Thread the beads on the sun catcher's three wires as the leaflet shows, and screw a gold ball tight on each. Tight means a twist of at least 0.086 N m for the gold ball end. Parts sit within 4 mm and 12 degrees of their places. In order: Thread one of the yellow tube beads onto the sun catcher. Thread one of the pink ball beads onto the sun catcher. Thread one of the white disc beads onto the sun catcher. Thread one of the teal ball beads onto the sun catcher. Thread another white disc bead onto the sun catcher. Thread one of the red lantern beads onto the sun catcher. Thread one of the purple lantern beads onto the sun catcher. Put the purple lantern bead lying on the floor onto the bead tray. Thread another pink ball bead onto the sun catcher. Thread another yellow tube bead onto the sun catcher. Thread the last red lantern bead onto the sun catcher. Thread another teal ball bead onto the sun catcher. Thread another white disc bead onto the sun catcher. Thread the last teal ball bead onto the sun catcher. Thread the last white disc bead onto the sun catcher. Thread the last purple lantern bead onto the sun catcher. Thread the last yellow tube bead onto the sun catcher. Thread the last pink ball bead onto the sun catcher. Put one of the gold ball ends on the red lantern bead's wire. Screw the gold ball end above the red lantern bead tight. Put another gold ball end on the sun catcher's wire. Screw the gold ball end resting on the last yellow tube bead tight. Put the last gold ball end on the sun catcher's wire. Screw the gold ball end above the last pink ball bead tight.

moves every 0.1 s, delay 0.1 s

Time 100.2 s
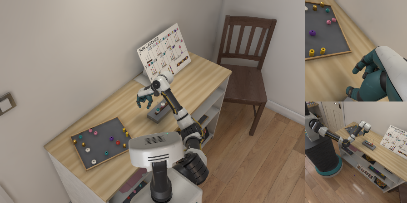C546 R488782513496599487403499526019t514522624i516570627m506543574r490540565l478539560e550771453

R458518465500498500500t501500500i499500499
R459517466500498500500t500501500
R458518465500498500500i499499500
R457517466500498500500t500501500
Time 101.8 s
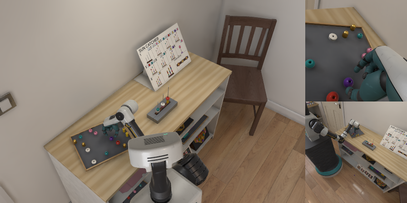C546 R446803480497599486402500519020t515523624i515572626m506543574r490540566l479539560e511793428

R500514499501500500500t500505500i500495500
R500510499
R500505499i500495500
Rt500504500i500495500
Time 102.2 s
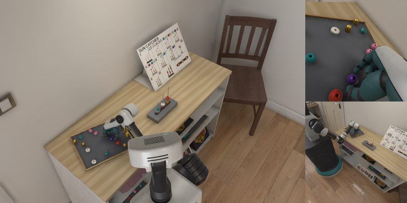C546 R446809481497599487402500519014t515527624i515568626m506543574r490540566l479539560e512795426

Rt500504500i500495500
Rt500504500i500495500
Rt500501500i500498500
Rt501505498i501494498m500500499r500500499l500500499
R500493499t501508498i502490497m500500497r500500497l501500497
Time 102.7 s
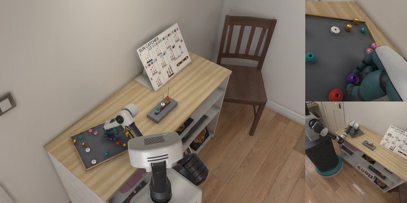C546 R446809481497599487402500519010t515529625i515565626m506543574r490540566l479539560e513795426

R500485499
R501473500t501509498i501491498m500500497r500500497
R504463501m500500497r500500497l501500497
R513460508m500500497
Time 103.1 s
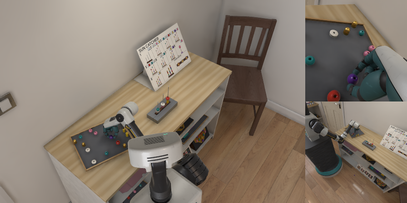C546 R446804481497599487402499519009t515529624i516563625m506543571r490540563l479539557e512794428

R527464519m500500497r500500497
R538472528m500500497r500500497l500500498
R542479532
R543481533m500500497r499501498l500501498
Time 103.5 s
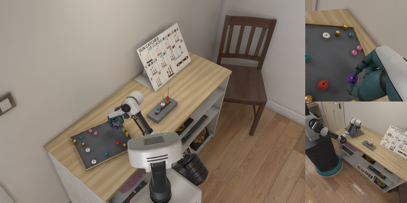C546 R455791487497599487402500519009t515529624i515563626m506544567r491540559l479539554e519788438

R543482532
R543483531
R543484532m500501498r500501499l500501499
R544484533
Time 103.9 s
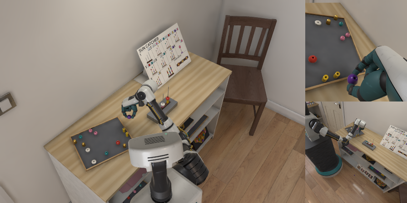C546 R473784501497599487402500519009t515529624i515563626m507544565r490541558l479540552e537779449

R544484533
R544485533m500501499r500501499l500501499
R544485533500500499500
R543486531
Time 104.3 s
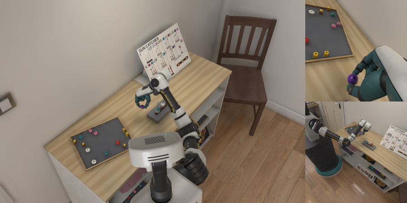C546 R488779513497599486402499519010t515529624i515563626m507545563r490541557l479541552e548767456

R543485531
R540486530
R536488526
R528491519
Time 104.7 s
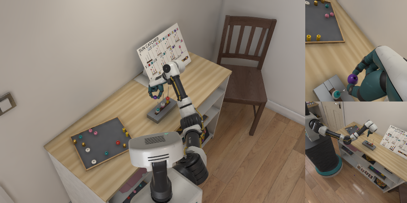C546 R508774528497599486402500519010t515529624i515563626m507545563r490542556l478542551e549756460

R522493515
R514496508
R506497502
hold
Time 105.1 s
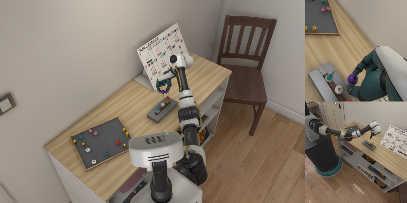C546 R518772535497599486402500519010t515529624i515563626m507545562r490542556l478542551e545747464

hold
hold
hold
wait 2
R500498496
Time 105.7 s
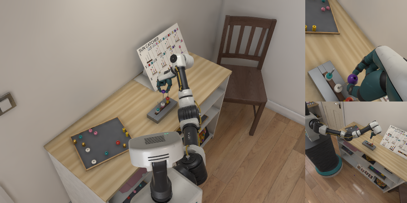C546 R518771535498599486402500519010t515529624i515563626m507545563r490542556l478542551e545746464

hold
hold
hold
R500500497
R500502498
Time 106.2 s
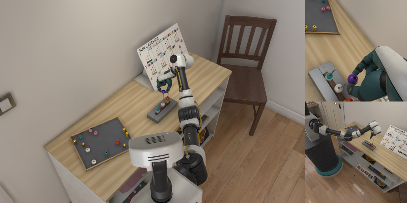C546 R518771535498599486402500519010t515529624i515563626m507545563r490542556l478542551e545747464

R501503498
R500504498
R500504497
R500503497
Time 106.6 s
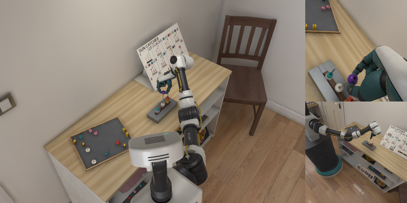C546 R518774535498599486402500519010t515529624i515563626m507545563r490542556l478542551e546748463

R501501497
hold
hold
hold
R500506498
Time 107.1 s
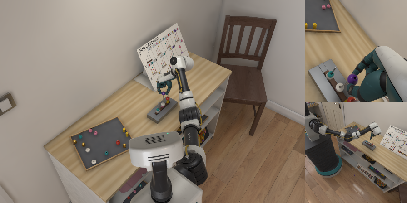C546 R518775535498599486402500519010t515529624i515563626m507545563r490542556l478542551e546749463

R500514498
R500523497
R500525497
R500522498
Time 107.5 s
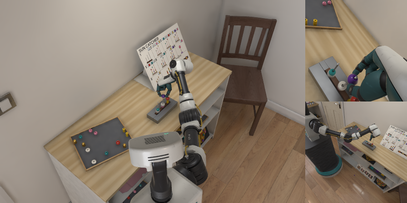C546 R518782535498599486402501519010t515529624i515563626m507545563r490542556l478542551e547751462

R500517498t501507498i501494498r500501500
R500510498t500502499i500498499
R500504497t500499500i500501500r500499500
R500500497t500496500i500503500r500499500
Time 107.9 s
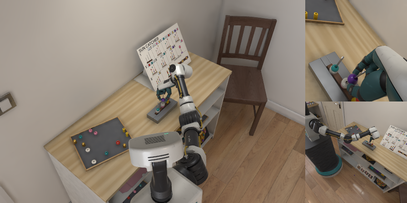C546 R518789535498599486402500519011t515529624i515564626m507545563r490543556l478542551e547754461

Rt500495500i500505500
Rt500494500i500506500m500499505r500499504l500498504
Rt500497500i500504500m500499506l500499503
Rt500499500m500500506r500499507l501498506
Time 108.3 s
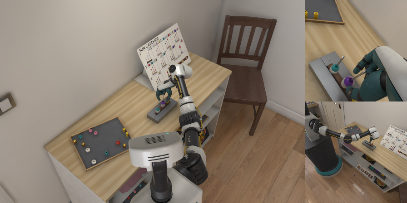C546 R518789535498599486402500519019t515524624i515570626m507545565r491541558l478541553e548754461

R500492498m500500506l500500503
R500484497i500499500m500499505r500500504l500500503
R500472497l500500502
R500462496m500500502r500500502
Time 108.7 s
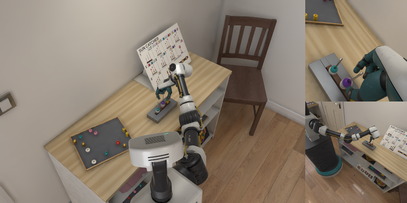C546 R518786535498599486402500519019t515523624i515570626m507544572r491540564l478540557e547753462

R501459488500496500500m500500502
R502467472500489500500l500500501
R503477460501484499500
R503483455501482499500
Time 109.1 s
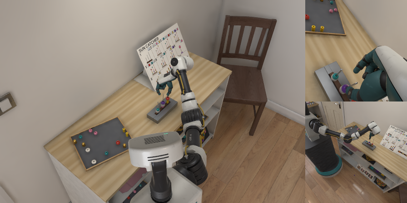C546 R518772529499599487400501510019t515523624i515570626m507543574r491540565l478540559e550751462

R503486456500482499500l501499501
R503487456500481499500
R503488456500481499500
R503488456500482499500
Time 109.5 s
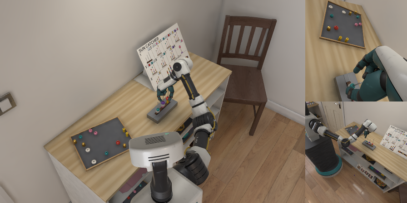C546 R520767512505599489401503485019t515523624i515570626m507543574r491540566l479539560e564754458

R502489458500483499500
R502491463500485500500
R502494468500487500500
R502496474500490500500
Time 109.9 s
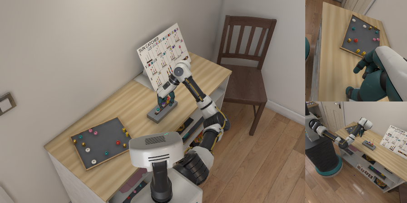C546 R520764498508599492406505465018t515523624i515570626m507543574r491540566l479539560e576749454

R500498483500493500500
R500499492
hold
hold
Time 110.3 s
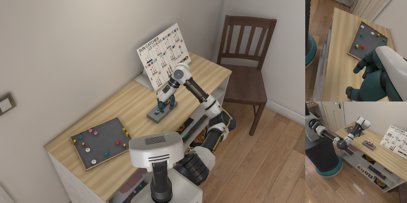C546 R521763491509599493411505456018t515523624i515570626m507543574r491540566l479539560e582745452

hold
R500498498
R501499499t500499500i500501500
R507505502498503498500
R516513507496506496500
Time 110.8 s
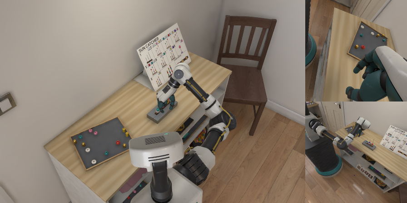C546 R521763491509599493411505456019t515523624i515570626m507543574r491540566l479539560e582744451

R527523512494510493500i500501500
R536529514493513490500
R543532515493514489500
R546530513493514489500
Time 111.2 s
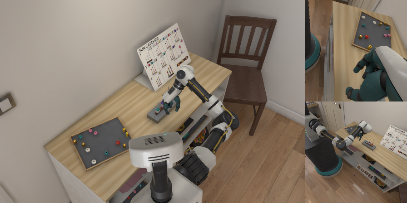C546 R531772495516597483406510467020t515522624i515571626m507543574r491540566l479539560e585743450

R547527511494514489500
R549526510495514489500
R551523509496513489500
R552521507497513490500
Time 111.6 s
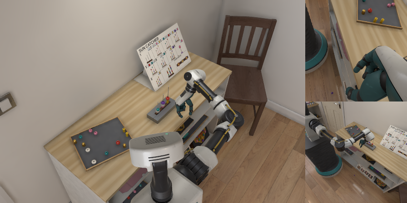C546 R548783500525592471404520482020t515522624i515571626m507543574r491540566l479539560e589739447

R552518507499513491500
R553516507500513491500
R553516508502514491500
R553518508504515492500
